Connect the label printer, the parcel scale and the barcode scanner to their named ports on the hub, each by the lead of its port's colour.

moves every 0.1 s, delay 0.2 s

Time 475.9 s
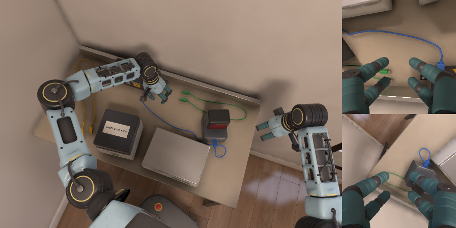C568 R592716321491599513412499452030t518477631i519523631m481523631r481477631e595673237 L496740365521597490415523548030t518523631i519477631m481477631r481523631e422669328

R536507492501468479500 L551471468488512488500
R526505494501477485500 L551470468489512488500
L551470468489512488500
L550471468489512489500
L550471468489512488500e535499508
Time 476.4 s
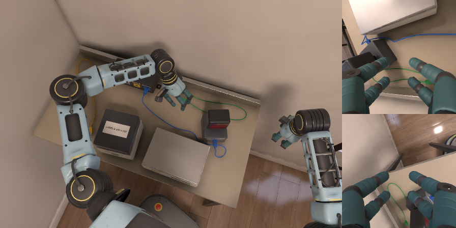C568 R606718319511598515439519423030t518477631i519523631m481523631r481477631e598672234 L520726350534589469431546556030t518523631i519477631m481477631r481523631e432668332

L550472468489512488500e538498507
L551474468489512488500
L552476467489513488500
L550479468489512488500
L536485476492508491500
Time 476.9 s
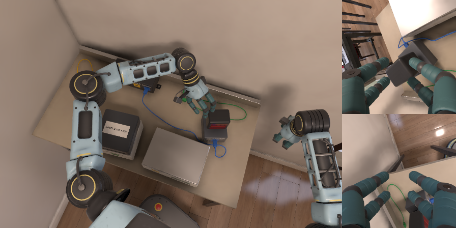C568 R606718319511598515440519423030t518477631i519523631m481523631r481477631e598672234 L539716339540578451449563558030t518523631i519477631m481477631r481523631e447668335

hold
L505497495
hold
hold
L500500499500500500500
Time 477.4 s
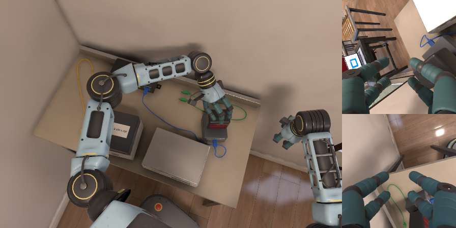C568 R606718319511598515440519423030t518477631i519523631m481523631r481477631e598672234 L548712333542571443458571557030t518523631i519477631m481477631r481523631e454670335

hold
hold
hold
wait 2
L499499499
R499499499
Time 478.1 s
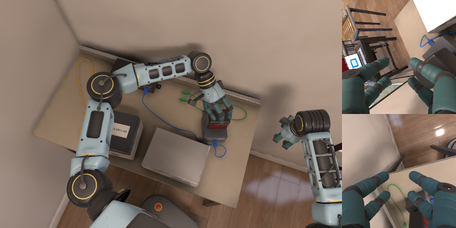C568 R606718319511598515440519423030t518477631i519523631m481523631r481477631e598672234 L548712333542571443458571557030t518523631i519477631m481477631r481523631e454670335

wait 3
B500500501
B500504511
B500512527
B500520546
L494500502 B500525558
B500527563
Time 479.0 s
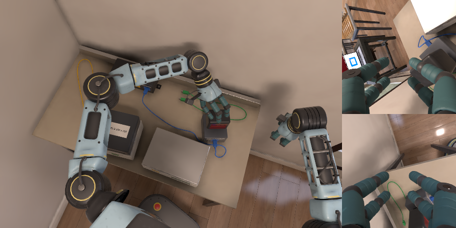C568 R596719329509598516445519419030t518477631i519523631m481523631r481477631e593672244 L538712339545571446454570554030t518523631i519477631m481477631r481523631e443670335

R498499499500500499500 B500525560
B500520549
B500513532
B500506515
B503506515
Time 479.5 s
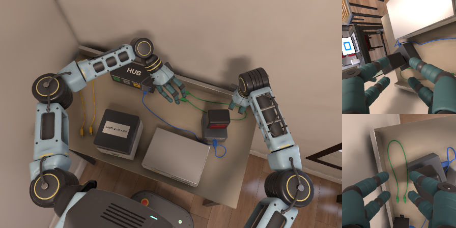C568 R562718355508598517461519410030t518477631i519523631m481523631r481477631e577672270 L503712354555570455445571544030t518523631i519477631m481477631r481523631e412670332

B508512529
B514520548
B516525560
B517526564
L497499499 B515524558
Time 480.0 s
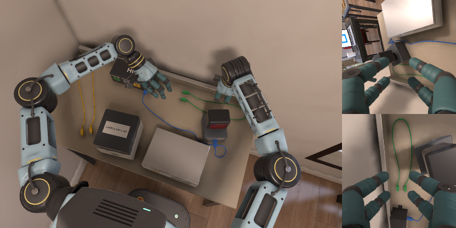C568 R541719372504598518473519406030t518477631i519523631m481523631r481477631e565672291 L483712363560571463440570537030t518523631i519477631m481477631r481523631e394670330

B512519546
B507511528
hold
hold
hold
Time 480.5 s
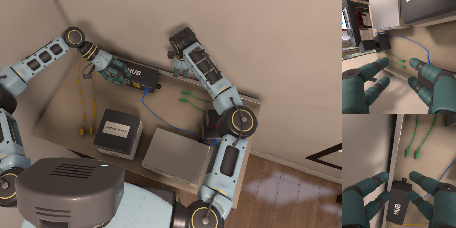C568 R513718388503598519487519403030t518477631i519523631m481523631r481477631e550672310 L456712372565570471436571528030t518523631i519477631m481477631r481523631e375670326

hold
hold
hold
hold
hold
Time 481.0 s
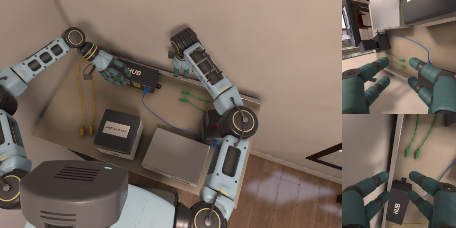C568 R514718388502598519486519403030t518477631i519523631m481523631r481477631e550672310 L458712371565571471435571529030t518523631i519477631m481477631r481523631e375670326

hold
hold
hold
R500522499 L499519500
R499545499 L499535500
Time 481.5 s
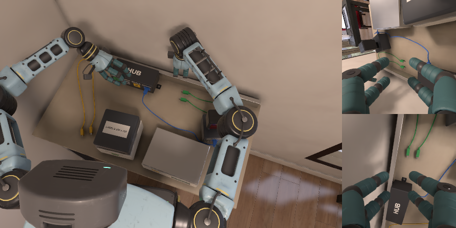C568 R514718388502598519486519403030t518477631i519523631m481523631r481477631e550672310 L458712371565571471435571529030t518523631i519477631m481477631r481523631e375670326

R499564499 L499535500
R499569499 L499521500
R499569499
R500565498
R499547498
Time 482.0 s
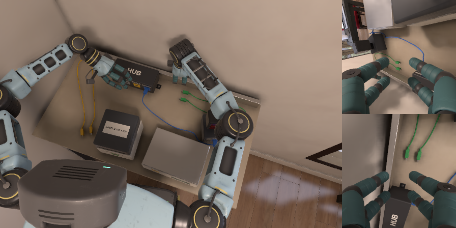C568 R514739388502598518486519403030t518477631i519523631m481523631r481477631e549683310 L457722372565571471435571529030t518523631i519477631m481477631r481523631e376674326

R500525498
hold
hold
hold
R501512499502504499500t500503500i500496500m500497500r500503500
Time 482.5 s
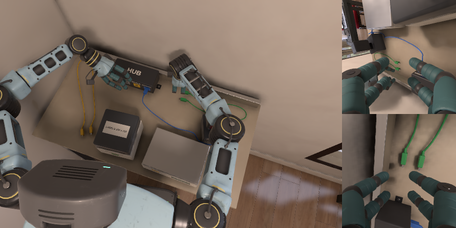C568 R514753388502598519486519403030t518477631i519523631m481523631r481477631e547688309 L457722372565571471435571529030t518523631i519477631m481477631r481523631e376674326

R502525501503508498500t500505499i500491498m500492498r500509498
R502534501504510498500t500503500i500497500m500497500r500503500e488512500
R502532501504510499500t500507498i500489497m500489497r500511497
R502527500t500499501i500501501m500501501r500499501
R501521499t500499501i500502501m500503501r500497501
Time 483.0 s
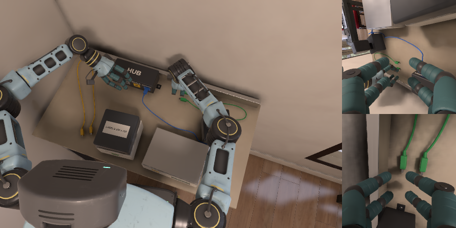C568 R514763389506597522477523405019t518482630i519517630m481517630r481483630e544692309 L457722372565571471435571529030t518523631i519477631m481477631r481523631e376674326

R501517499501501500500
R500515498m500503501
hold
R501505498i500501500
R501502498
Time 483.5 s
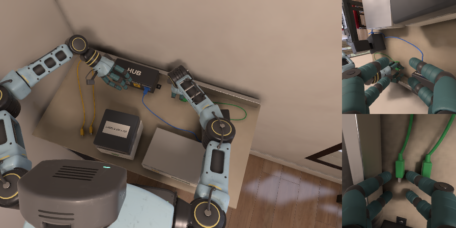C568 R514770389507597523475524406021t518481631i519518631m481519631r481481631e541695309 L457722372565571471435571529030t518523631i519477631m481477631r481523631e376674326

Rt500505500i500497501m500495500r500505500
Ri500497501
Rt500505500i500496501m500495500r500505500
Rt500505500i500495500m500496500r500505500
Rt500505500i500495500m500496500r500505500
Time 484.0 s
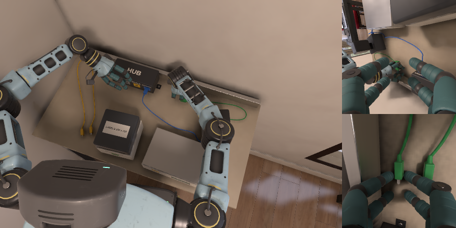C568 R515771389506597523475524406013t518485631i519514631m481515631r481485631e541695309 L457723372565571471435571529030t518523631i519477631m481477631r481523631e376674326

Rt500501500i500499500m500495500r500505500
Rr500505500
Ri500500499m500495500r500505500
Rm500495500r500505500
Rr500504500
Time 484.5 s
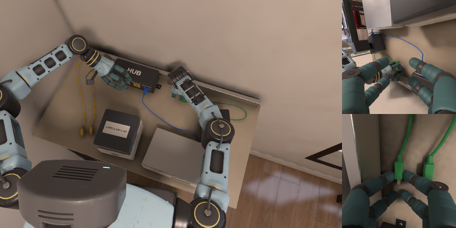C568 R515771389507597523475524406011t518487632i519513632m481509631r481492631e541695309 L457722372565571471435571529030t518523631i519477631m481477631r481523631e376674326

Rt500506498i500492498m500495498r500506498
Rt500514494i500479491m500483490r500518490
Rt500521489i500469482m500472481r500528480
Rt500522488i500467479m500470479r500530478
hold
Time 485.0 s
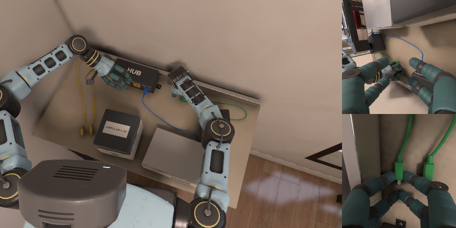C568 R515771389506597523475524406006t518489630i519512631m481506630r481495630e541695309 L457722372565571471435571529030t518523631i519477631m481477631r481523631e376674326

Ri500467478
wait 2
R499479498
R498461496500501500500
R493453491496508504500
R489459485492516509500
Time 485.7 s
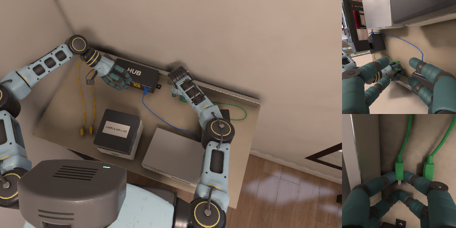C568 R514768389506597523475524406006t518490630i519512631m481505630r481496630e543693309 L457722372565571471435571529030t518523631i519477631m481477631r481523631e376674326

R483469480488523514500
R480476478485526516500
R477480478484528517500
R475482479484528518500e496497503
R475482481484529518500
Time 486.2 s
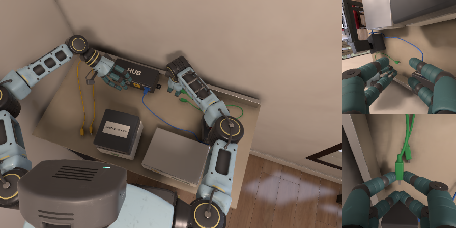C568 R508754382496599510449507414006t518490630i519512631m481505630r481496630e546690309 L457722372565571471435571529030t518523631i519477631m481477631r481523631e376674326

R475482484484529518500
R474482487484529518500
R473482490484529518500
R473482494484528518500
R473482497484528518500
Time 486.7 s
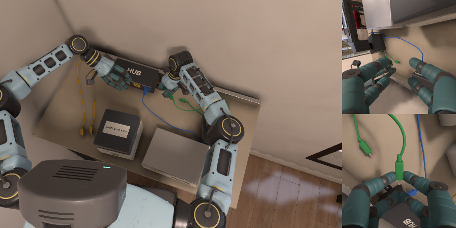C568 R497746376472596494422474444006t518490630i519512631m481505630r481496630e545690309 L457722372565571471435571529030t518523631i519477631m481477631r481523631e376674326

R472482500484528518500
R471483502484529518500
R470482505485529517500
R470483507485529517500
R469483509485528518500t500520490i500466477
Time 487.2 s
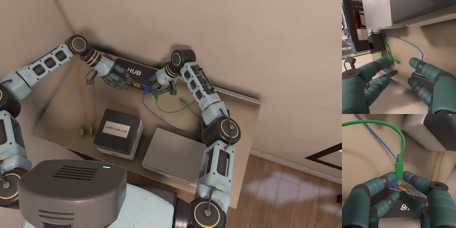C568 R485739375446583490417445488006t518490630i519512631m481505630r481496630e543693309 L457722372565571471435571529030t518523631i519477631m481477631r481523631e376674326

R471484510486527517500
R479488508490519512500
hold
R497497500498504503500
hold
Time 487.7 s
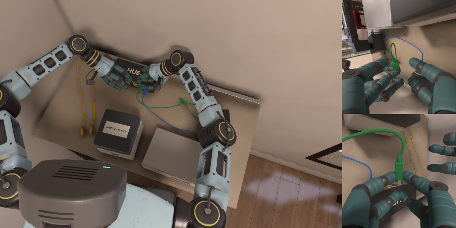C568 R473733379427569498434430527006t518490630i519512631m481505630r481496630e540696308 L457722372565571471435571529030t518523631i519477631m481477631r481523631e376674326

hold
hold
L506502496495496503500
L512504494489492507500
L517507492484489509500
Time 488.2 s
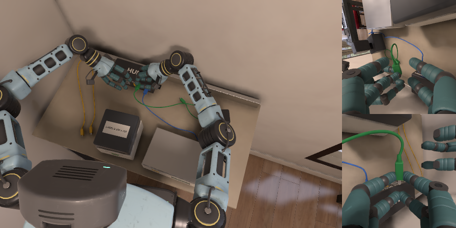C568 R473732380426567499435430530006t518490630i519512631m481505630r481496630e541697308 L457722372565571471435571528030t518523631i519477631m481477631r481523631e376674326

L519507492483489510500e522497509
L517509492486491508500
L515510492491493506500
L514512492
L512512493
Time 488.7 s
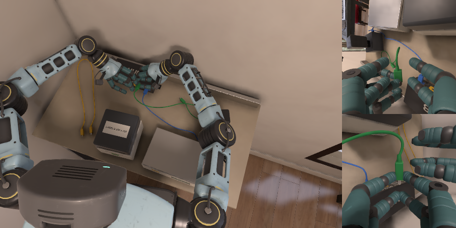C568 R473732380426567499435430529006t518490630i519512631m481505630r481496630e540696308 L464726369561571465425566505030t518523631i519477631m481477631r481523631e383674329

L509509495
hold
hold
Lt500495500i500504500m500504500r500496500
hold
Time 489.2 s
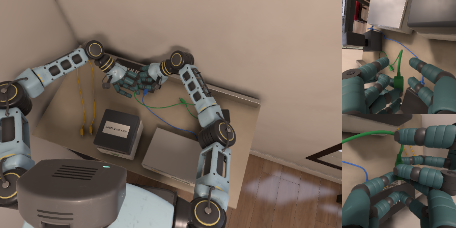C568 R473733380426567499436429529005t518490630i519511631m481505630r481496630e540696308 L467729367561571465424565501030t518523631i519477631m481476631r481523631e384675330

Lt500495500i500504500r500496500
Lt500495500i500504500m500504500r500496500
Lt500495500i500504500m500504500r500496500
Lt500495500i500504500m500504500r500496500
Lt500495500i500504500m500505500r500496500
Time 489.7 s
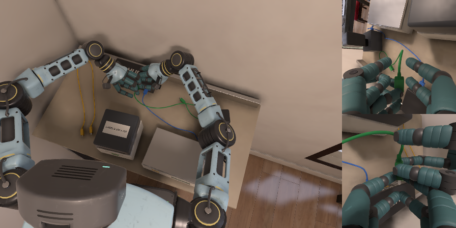C568 R473733380426567499436429529005t518490630i519511631m481505630r481496630e540696308 L467729367561571465424565501018t518516631i519482631m481479631r481518631e384675330

Lt500495500i500504500r500498500
Lt500495500i500504500m500505500r500501500
Lt500495500i500504500m500499500r500501500
Lt500495500i500504500m500499500
Lt500495500i500504500
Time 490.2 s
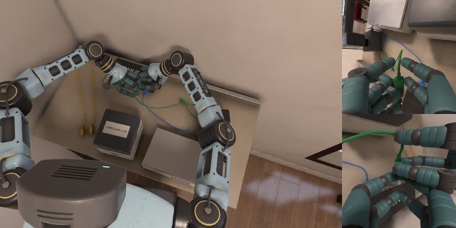C568 R473733380426567499435430529005t518490630i519511631m481505630r481496630e540696308 L467729367561571465424565502005t518509631i519488631m481481631r481517631e384675330

Lt500494500i500499500
Li500501500r500499500
Rt501519491 Lt500485491i500523488m500524491r500477490
Lt500473480i500542470m500542474r500459473
Lt500465469i500550452m500549459r500452457
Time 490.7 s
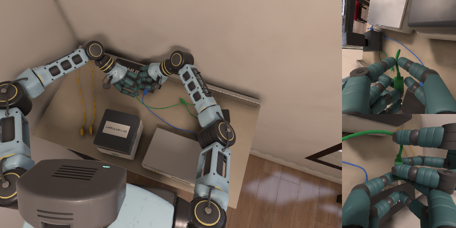C568 R473733380426567499435430529005t518490630i519511631m481505630r481496630e540696308 L467729367561571465424565502001t518504632i519487632m481479631r481516631e384675330

Lt500464470i500549453m500546461r500454458
Li500549454m500545462r500455459
Lt500465471
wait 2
Rt500510496i500481490m500484491r500516491
Rt500501500i500501500m500499500r500499500
Rt500498500i500502500m500502500r500498500
Rt500496500i500504500m500504500r500496500
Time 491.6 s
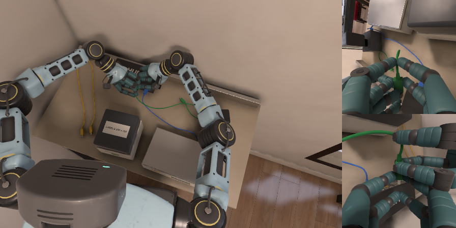C568 R473732380426567499435430530007t519489631i519512631m481506630r481495630e540696308 L467729367560572465424565502000t518504631i519489631m481486629r481512630e384675330

Rt500489500i500510500m500513500r500487500
Rt500487500i500512499m500513500r500486500
Rt500493500i500513499m500511500
Rt500499500i500511499m500506500
Ri500509500
